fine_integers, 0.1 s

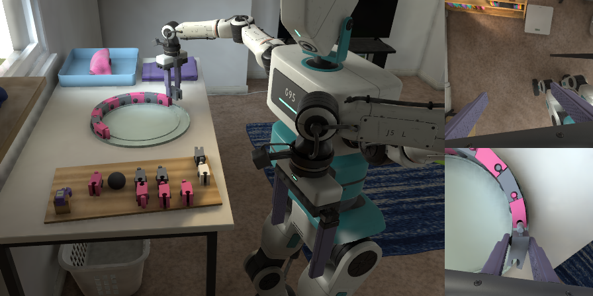R 241 -762 81, 0 0 -100, -90 -44 0, 38. L 319 353 276, 0 0 -100, 0 -100 0, 128. Base. Camera 663 817 821, -33 -78 -53, -93 36 3
24077,-76179,8107,26606,-16647,16,3778,31935,35269,27597,31413,8,6,12800,0,0,0

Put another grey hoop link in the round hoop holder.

24167,-76182,7707,26782,-16595,45,2794,31931,35281,27593,31414,9,4,12800,0,1,1
